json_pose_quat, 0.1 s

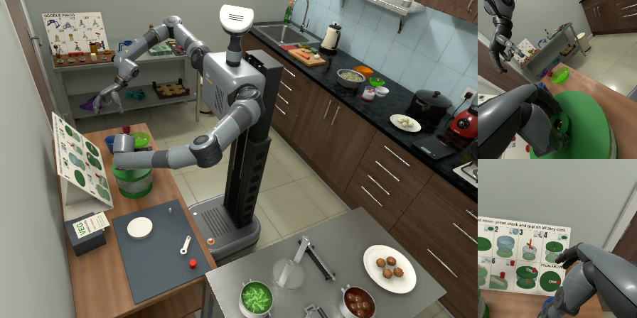R 530 -279 1053, 16 46 -88, 95 -32 0, 90, tips 17 -7 124, 28 100 125, 6 100 125, -13 40 66. L 514 -1 954, 0 -1 -100, 17 98 -1, 38, tips 16 -20 123, 26 -74 125, 6 -75 124, -14 -43 56. Base. Camera 697 1022 1892, -45 -60 -66, -86 50 12
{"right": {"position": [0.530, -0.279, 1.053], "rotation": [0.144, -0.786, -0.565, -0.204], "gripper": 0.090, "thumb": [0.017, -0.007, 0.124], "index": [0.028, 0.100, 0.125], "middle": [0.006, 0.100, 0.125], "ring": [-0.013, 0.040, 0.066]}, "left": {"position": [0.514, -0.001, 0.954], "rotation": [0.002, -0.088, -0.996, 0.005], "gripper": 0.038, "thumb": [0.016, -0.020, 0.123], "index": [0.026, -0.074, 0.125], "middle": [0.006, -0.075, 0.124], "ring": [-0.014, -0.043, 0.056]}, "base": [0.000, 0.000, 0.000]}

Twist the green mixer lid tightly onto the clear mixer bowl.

{"right": {"position": [0.529, -0.279, 1.053]}, "left": {"position": [0.513, -0.001, 0.943], "gripper": 0.023, "thumb": [0.023, -0.070, 0.099], "index": [0.024, -0.046, 0.116], "middle": [0.006, -0.048, 0.113], "ring": [-0.013, -0.043, 0.056]}}
